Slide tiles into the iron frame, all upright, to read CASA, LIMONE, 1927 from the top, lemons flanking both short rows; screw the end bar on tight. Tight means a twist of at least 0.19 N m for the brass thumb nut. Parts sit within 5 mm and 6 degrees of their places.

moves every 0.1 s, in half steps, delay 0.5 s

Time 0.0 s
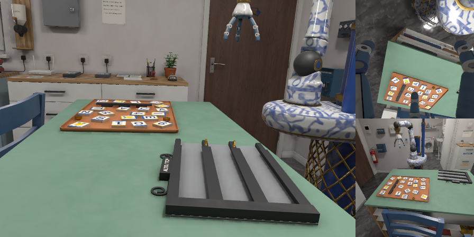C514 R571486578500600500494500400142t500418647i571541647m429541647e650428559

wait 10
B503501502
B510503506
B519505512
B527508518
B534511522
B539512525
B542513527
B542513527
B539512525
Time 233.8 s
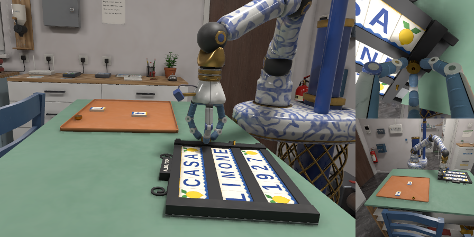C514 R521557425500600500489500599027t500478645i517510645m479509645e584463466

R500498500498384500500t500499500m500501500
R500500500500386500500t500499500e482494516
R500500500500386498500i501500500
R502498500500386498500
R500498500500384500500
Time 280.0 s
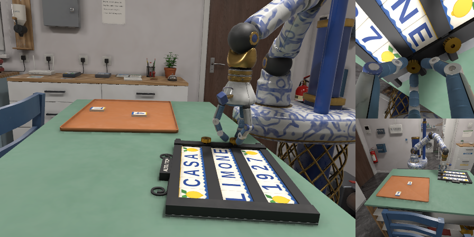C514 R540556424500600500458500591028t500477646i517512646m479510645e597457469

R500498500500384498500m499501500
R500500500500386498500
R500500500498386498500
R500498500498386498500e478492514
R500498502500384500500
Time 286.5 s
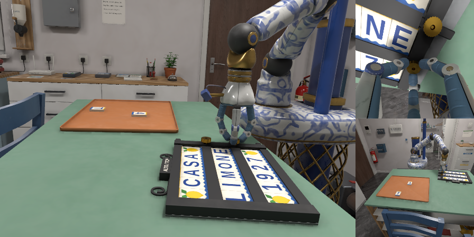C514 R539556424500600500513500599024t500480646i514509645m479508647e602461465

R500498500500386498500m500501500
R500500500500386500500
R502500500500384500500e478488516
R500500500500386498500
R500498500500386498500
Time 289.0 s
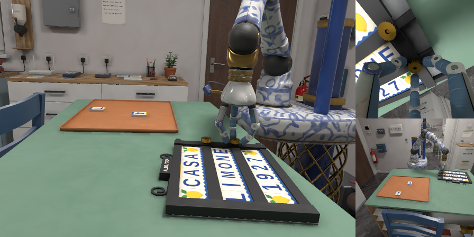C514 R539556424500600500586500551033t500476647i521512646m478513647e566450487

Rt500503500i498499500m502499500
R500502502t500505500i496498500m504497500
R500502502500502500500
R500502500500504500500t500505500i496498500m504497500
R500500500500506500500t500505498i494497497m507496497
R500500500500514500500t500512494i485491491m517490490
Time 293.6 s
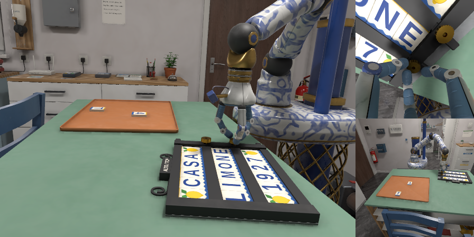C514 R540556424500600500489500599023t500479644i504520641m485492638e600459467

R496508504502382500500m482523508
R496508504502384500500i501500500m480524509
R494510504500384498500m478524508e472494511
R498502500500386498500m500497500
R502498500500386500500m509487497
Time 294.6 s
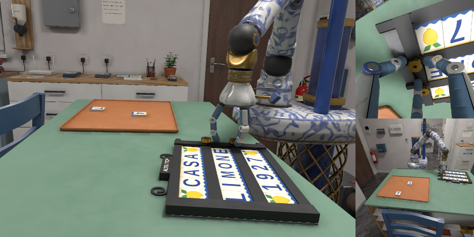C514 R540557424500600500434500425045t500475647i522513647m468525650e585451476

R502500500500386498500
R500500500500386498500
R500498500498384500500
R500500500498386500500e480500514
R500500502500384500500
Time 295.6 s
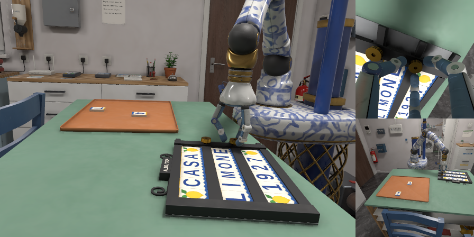C514 R540557424500600500600500491035t500475647i522513647m478513647e570449485

hold
R500500502
hold
Rt500503500i498499500m502499500
R500502500t500505500i496498500m504498500
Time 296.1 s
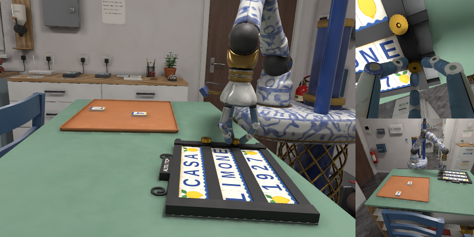C514 R540557424500600500574500567028t500478646i519511646m481511646e564450488

Rt500505500
R500502502500502500500t500505500i496498500m504498500
R500500502500506500500t500505500i496497500m501500500
R500500500500514500500t500501500i496497500
R500500500500528500500t500508496i491495495m510494495
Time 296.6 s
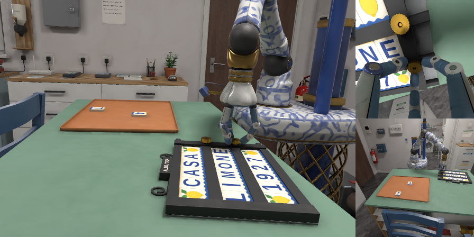C514 R540557424500600500574500568029t500478647i519511646m480511647e564450488

R500500500500560500500t500514493i484491490m519489490
R500500500500592500500t500515492i482491488m520487488e526496486
R500498500500606500500t500515492i481491488m520486487
R500498500500610500500t500516491i479490486m522485485
R500498500500608500500t500518490i476489485m524483483
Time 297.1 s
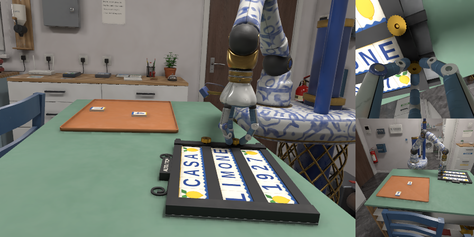C514 R539557424500600500577500564022t500482647i515509647m482511647e564451488

R500498500500606502500t500519489i475489483m525482482
R498498500502608502500e530500483
R498498500500608500500
R496498500500608500500
R496498500500610500500
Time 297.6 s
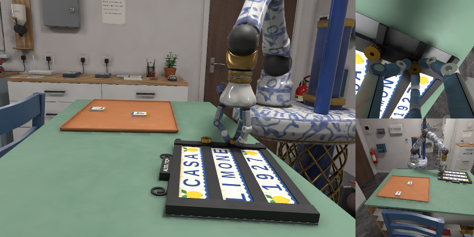C514 R540557424500600500597500476018t500484646i514507646m484510646e570450485

R496498500502610500500t500518490i474490483e528504481
R496498502502606500500
R494498502500608502500
R494498502500610502500
R494498504502610500500i473491484m524481483
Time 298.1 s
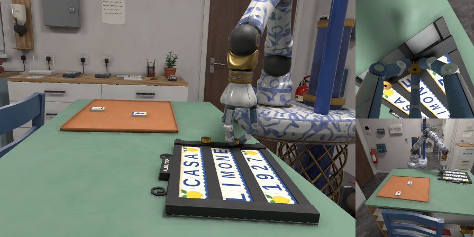C514 R540557424500600500529500404018t500484645i515507646m485510646e577450481

R494498504502608500500
R494498506500608502500e530510483
R494498506500606502500
R496498506502594500500
R496500508502582500500i473492483
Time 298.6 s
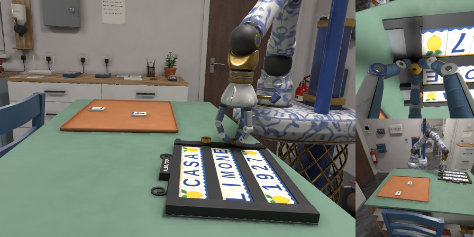C514 R540557424500600500441500419018t500484646i515507646m485510646e584451477

R496500508502578502500
R498498508502578502500
R498498508500576500500
R498500508500576500500e520512486
R498498508502576500500e522516484
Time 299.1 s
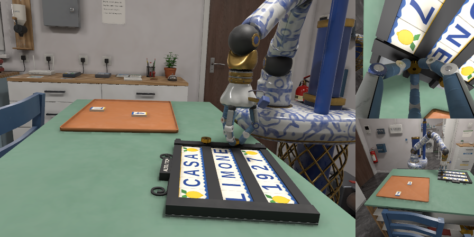C514 R540557423500600500400500506018t500484646i514507646m484509646e591454472

R500498506502572500500t500520489i474493484m524483483
R500498506500544500500
R500498506500514500500i473494484m522481483
hold
Ri477489485
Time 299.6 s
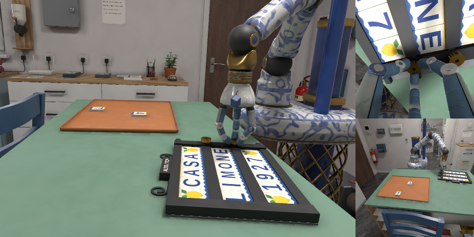C514 R540557423500600499430500571018t500483646i514507645m484509646e596456469

R498498504502504500500t500521489i479487486m520481484
R498500504502524500500
R498500504500544500500
R498498504500552500500i480486486m520480484
R498500502502552500500
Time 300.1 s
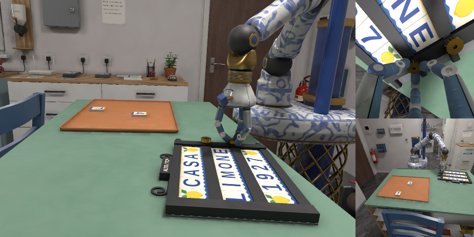C514 R540557424500600499458501591017t500482646i510511645m486509646e598458468

R498500502502534500500
Rm517478484
hold
hold
R496500502500536500500t500523488m516476484
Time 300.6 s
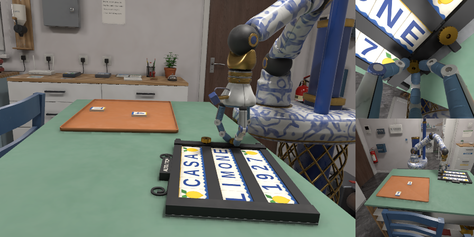C514 R540557424500600499488501599017t500481647i512509645m487510646e600459467

R496500502500572500500e518518486
R496500502502582502500
R500500500502578500500i480492488m516473483
R502498498500548500500t500524486i482495489m516471482
Ri481498490m514469482
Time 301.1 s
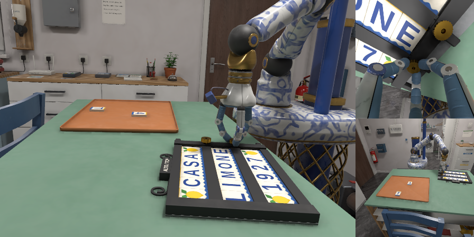C514 R540557424500600500501500600018t500481647i513508645m488511645e600460466

R500498498500504500500t500523487m513467482
Ri481500491
hold
R500498498500506500500
R500498498502528500500
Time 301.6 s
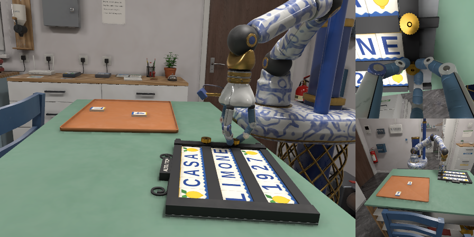C514 R539557424500600500557501582016t500482646i512503644m490515645e604464463

R500498498502548500500i480501490
R500498498500538500500
Rt501523487i482502491
Ri488497494
hold
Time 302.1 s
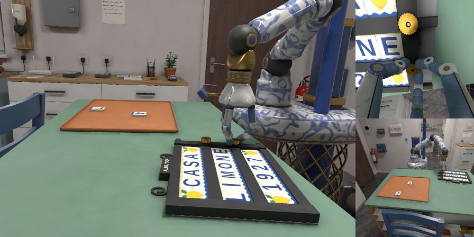C514 R539557424500600500560500580016t500482646i512503644m490515645e605464463

Rt500516491i492497496m511474487
R504498490498496500500t500505498i497499499m504494498
R504498490498492500500t500499500i500501500m498501501
R504496492500490498500t500498500i500501499m497500501
R504496494500482498500t500501500i498499499m498498500
R504498496500448500500t500501500i498499499m498498500
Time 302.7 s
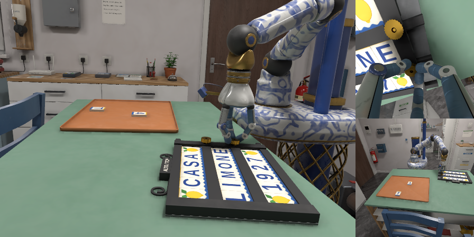C514 R539557425500600500576500565012t500484645i506507643m492515645e606466462

R502498498500412500500t500498499i500500498m495499500e486484510
R502500498500396498500t500492499i509503499m489501500
R502500498500392498500t500490499i514503500m487498500
R500500500500392500500i515504502m490497501
R500498500500394500500t500498501i509502503e480480516
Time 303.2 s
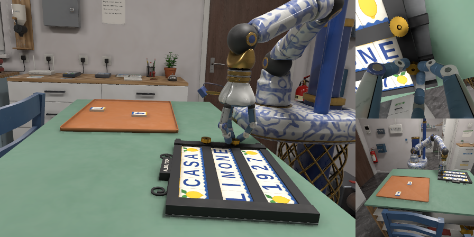C514 R539557424500600500570500571019t500481646i510509644m491519645e605465463

R500498500500394498500i503501502m498498501
R500500502500396498500
R500500502498396500500
R502500500498396500500e480486516
R500498500500396498500
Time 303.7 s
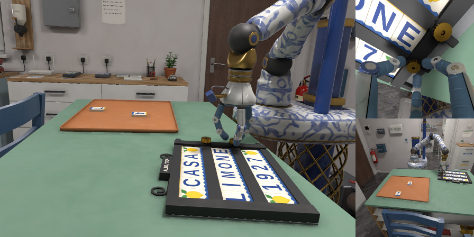C514 R540557424500600500485500599037t500472646i521513644m479516646e600459467

R500498500500394498500
R500498500500394500500
R500500500500398500500t500502500i498499500m501499500
R500500498500418498500t500504499i496498499m504497499
R500502498500440500500t500511496i487492495m513492494
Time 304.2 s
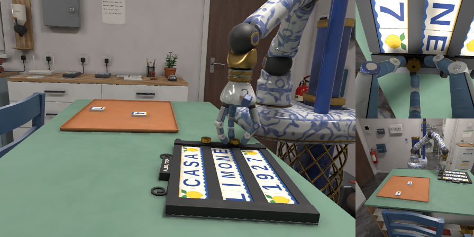C514 R540557424499600500413500549039t500473647i524514646m477514647e594454471

R500502500500468500500t500502499i498499499m503498499
R502500500t500498501i502501501m497501501
Rt500494502m493504503
Rt500497501
Rt500502501i500500501m501500501
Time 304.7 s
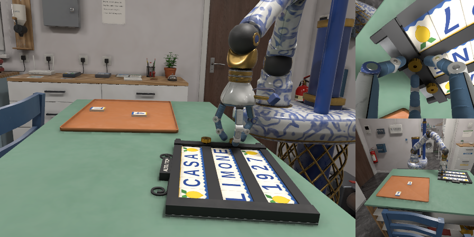C514 R540557424500600500414500449036t500474647i523513646m478513646e586452475

Rt500508500i494496500m507496500
R500500500500502500500t500505500i497498500m503498500
R502500500500504500500t500506497i491495496m509495496e508502496
R500500500500506500500t500513494i483490491m517490491
R500500498500514500500t500520490i475486485m524486485
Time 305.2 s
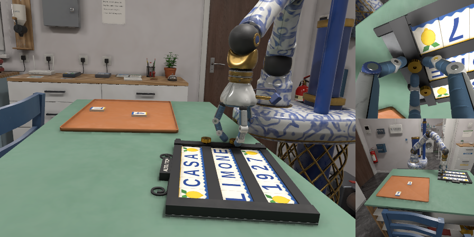C514 R540557424500600500422500438034t500475646i521512646m479512646e585451476

R500498500500524500500t500519490i476486485m524486485
R500498500500542500500m522488485
R500498498500560500500i475488485m521487486
R500498498500568502500i474490485m520485486
R500498500500568502500i475493485
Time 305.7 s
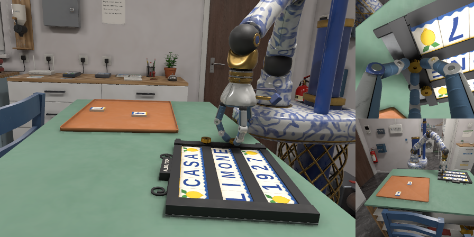C514 R540557424500600500420500440020t500482645i516509645m485509645e586452475

R500498502500568500500i474496486m518481485
R500498502500564500500e518508488
R498498500500540502500i472500486m514476485
R498498500500514502500i471503487m512473486
Ri472505487m512471485
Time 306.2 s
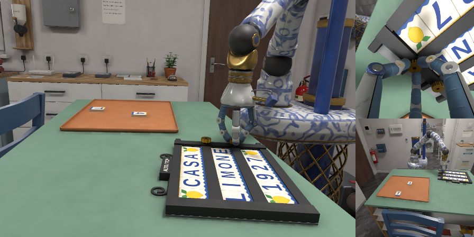C514 R540557423500600500402500480018t500483645i517503644m488511645e589453473

Ri473507488m512470485
Rt500514493i480503491m512477488
R500498506500496500500t500505498i494500498m505493497
R500498506500492498500t500499500i501500500m501501500
R500496506500490498500t500499500i501500500m500501500
